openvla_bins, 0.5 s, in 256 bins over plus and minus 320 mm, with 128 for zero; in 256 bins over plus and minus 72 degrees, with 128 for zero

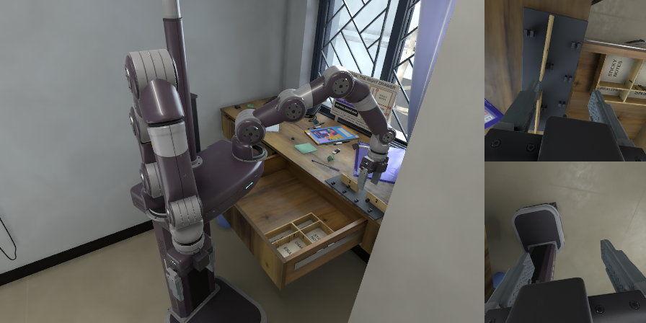R -117 289 724, 1 85 53, -64 41 -65, 94. L 499 87 1171, -3 85 53, -88 22 -42, 70. Base. Camera 1696, -1 -84 -54

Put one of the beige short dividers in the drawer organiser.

128 128 128 128 128 128 255 131 127 128 128 131 128 189 128 128 128
